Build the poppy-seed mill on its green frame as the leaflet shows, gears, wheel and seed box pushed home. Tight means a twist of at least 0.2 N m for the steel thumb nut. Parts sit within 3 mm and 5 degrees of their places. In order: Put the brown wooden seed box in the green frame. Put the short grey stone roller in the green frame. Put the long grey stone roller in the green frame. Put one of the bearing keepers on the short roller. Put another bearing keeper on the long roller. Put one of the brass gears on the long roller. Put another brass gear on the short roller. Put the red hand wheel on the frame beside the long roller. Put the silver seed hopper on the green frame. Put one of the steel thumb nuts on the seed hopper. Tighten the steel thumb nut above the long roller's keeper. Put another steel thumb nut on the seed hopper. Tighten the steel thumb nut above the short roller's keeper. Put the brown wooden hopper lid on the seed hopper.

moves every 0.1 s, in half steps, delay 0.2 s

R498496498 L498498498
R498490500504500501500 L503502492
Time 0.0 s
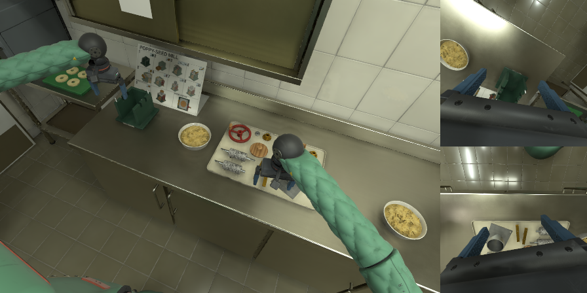C552 R556695355500600500401500514110e613658243 L395675444500600500401500514110e289636375

R497480504512502504500 L515510482
R498464510523504508500 L534522467
R499446516534506514500 L552534452
R501432520544508517500 L566544442
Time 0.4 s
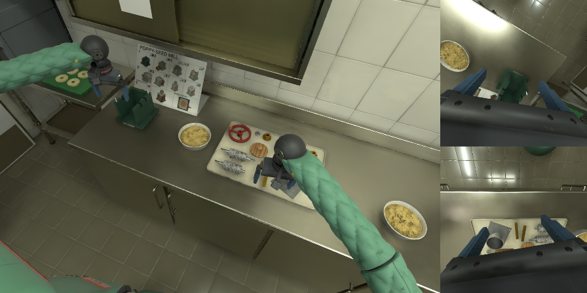C552 R556692356498600506401497515110e613658242 L398676441500600500401500514110e290636375

R500428522548508518500 L573546437e539516524
R500422524550510518500 L576550433e546516528
R500420524550510518500 L576550433e548520528
R500420524550508518500 L573552435e550522528
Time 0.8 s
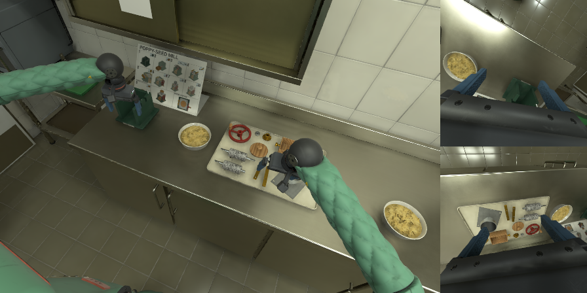C552 R557677361487590541404478517110e612658226 L414687427499600500401499514110e297639380

R500422522547508520500 L573550437e556522529
R500418522549508520500 L573550435e560522530
R501422518548508518500 L571546436
R500434514538508514500 L557536448
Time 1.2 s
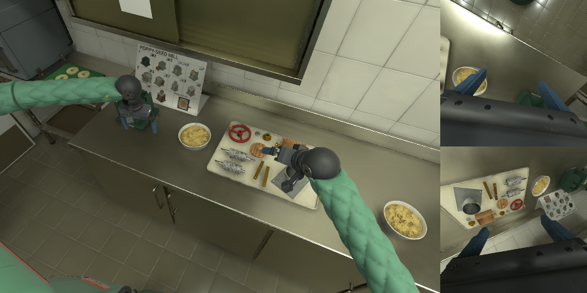C552 R558660367479568570409460512110e610660215 L430699414499600500401499514110e307643385

R498452510527506510500 L538524466
R497472506515502506500 L517514481
R498488502508500501500 L506504491
hold
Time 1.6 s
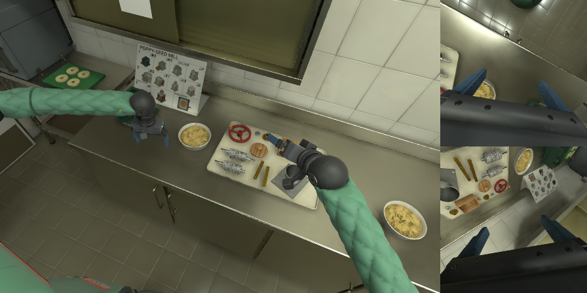C552 R558651369478551583413451507110e609661210 L440705406499600500401500514110e314646388

hold
hold
hold
R496496497
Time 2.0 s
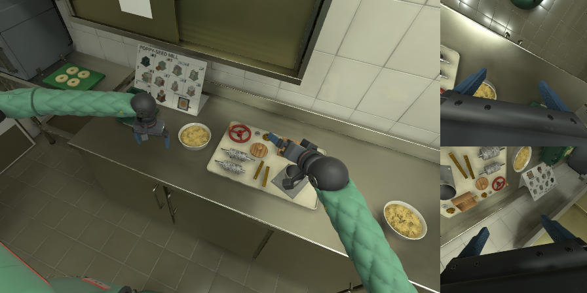C552 R558650369478550584413451506110e609661209 L440705406500600500401500514110e315646388

R494494497 L494496497
hold
hold
L498496498
L498496498
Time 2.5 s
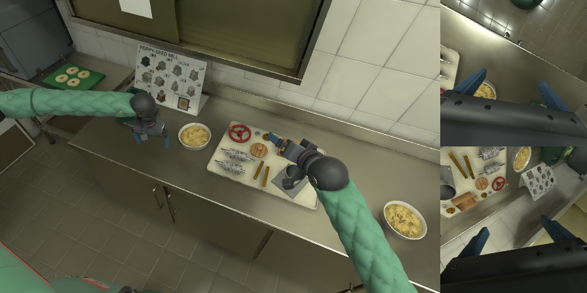C552 R558650369478550584413451506110e609661209 L440705405500600500401500514110e314646388

hold
B504498495
B510493487
B516489478
B522484470
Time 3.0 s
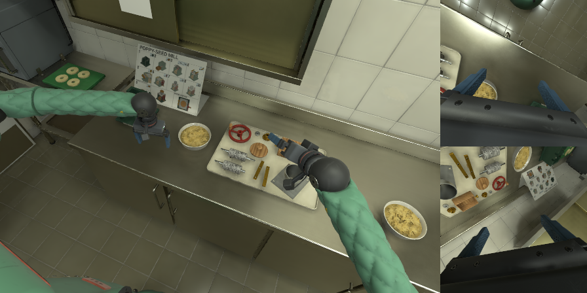C552 R561649368480550584413452507110e610661207 L443705406500600500401500516110e319646392

B527480462
B532477455
B534475451
R492492497500500500500 B536473449
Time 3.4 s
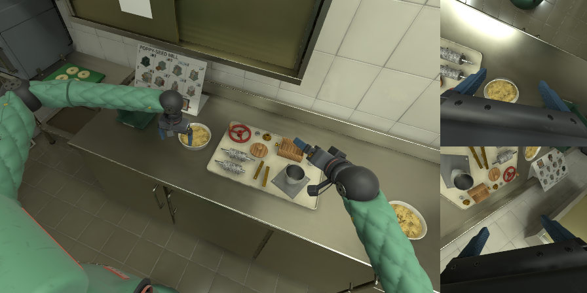C552 R582650363487550586414451515110e614661200 L468705412500600500403500525110e338646405

B536474450
B535474450
B532476455
B529479459
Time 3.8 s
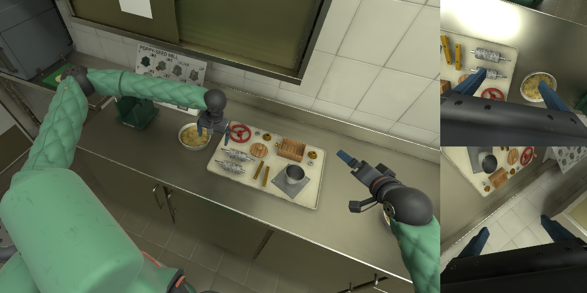C552 R612650350500550587417451528110e620661184 L507705415499600500408500539110e376646428

B523483467
B518487475
B512492484
hold
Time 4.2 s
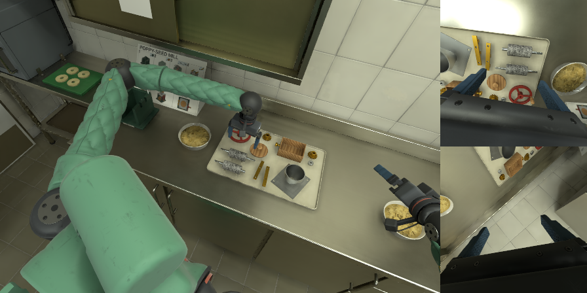C552 R634650337509550586421451537110e623661170 L536705413499600500413500549110e410646441

hold
hold
hold
hold
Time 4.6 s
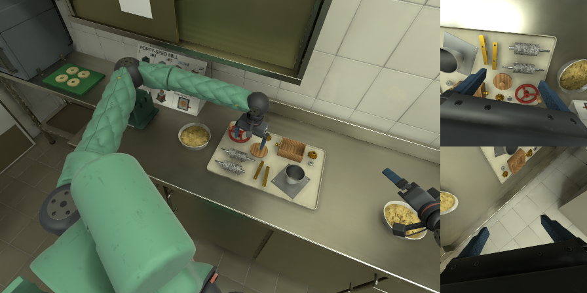C552 R636649335511550586422451538110e624661167 L540705413500600500414500550110e418646444

hold
hold
hold
L496498499500500500460
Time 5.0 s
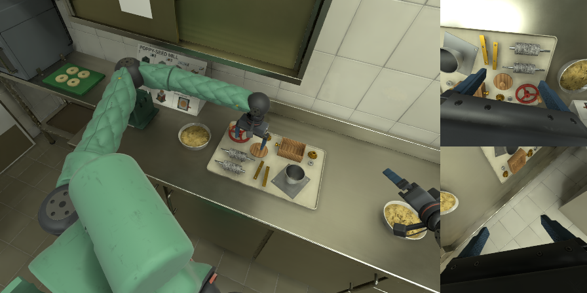C552 R637650335511550586422451538110e624661167 L541705413499600500414500550110e418646444

R496496499 L505502505500500500460
L518508511500498500460
L535516522500496500460
L550524530500494498460
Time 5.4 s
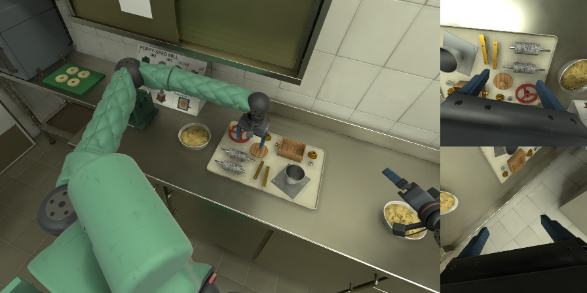C552 R637650335511550586422451538110e624661167 L543706414499600500413500550076e420647444

L566534541500494498460
L579542551500492500460
L590546557502492498460
L594546558502492498473e598528481
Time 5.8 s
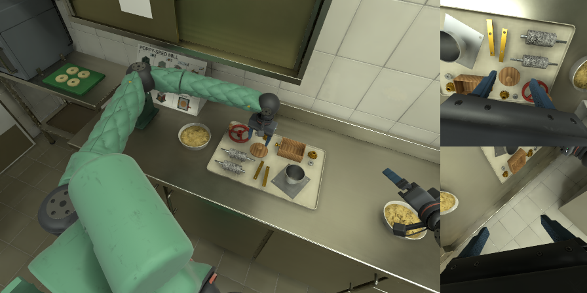C552 R637650335511550586422451538110e624661167 L557714423499600499411500546051e433651443

L594548558502492498500
L590546557502490498500
L579544551502492498500
L562538540500494498500
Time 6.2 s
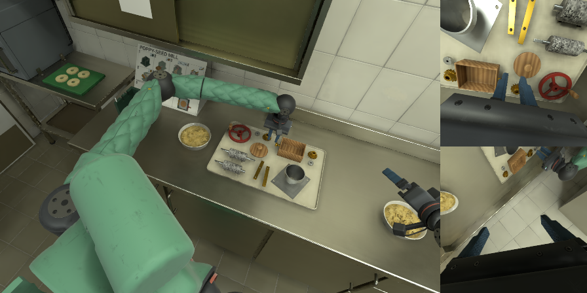C552 R637650335511550586422451538110e624661168 L578725435499600499408499540024e451657439

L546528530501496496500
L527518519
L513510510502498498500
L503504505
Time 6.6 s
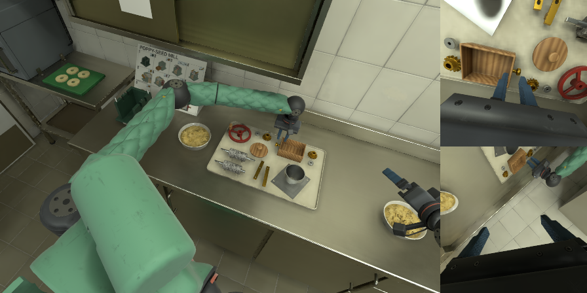C552 R637650335511550586422451538110e624661168 L589732442500600499407500537024e462662435

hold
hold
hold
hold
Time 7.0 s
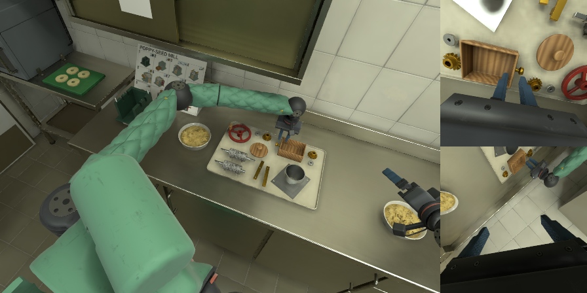C552 R637650335511550586422451538110e624661168 L590733442500600500407500536024e463663435

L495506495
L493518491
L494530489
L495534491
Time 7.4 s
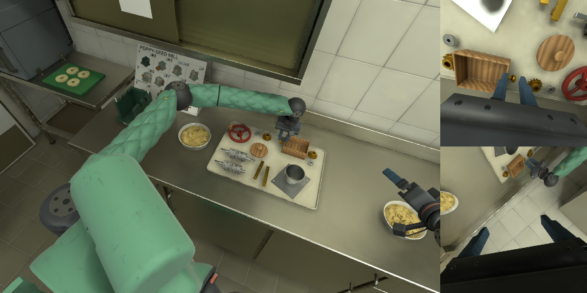C552 R637650335511550586422451538110e624661168 L589735441500600500407500536024e463664435

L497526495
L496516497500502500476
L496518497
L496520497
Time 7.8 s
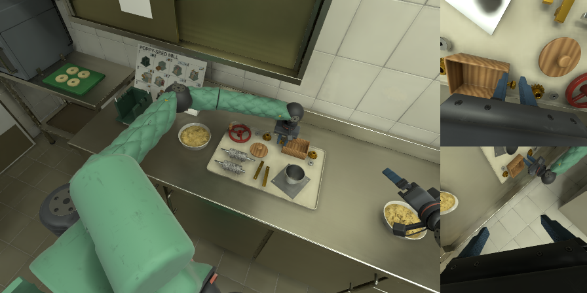C552 R637650335511550586422451538110e624661168 L589739441501600500407501536024e463666435

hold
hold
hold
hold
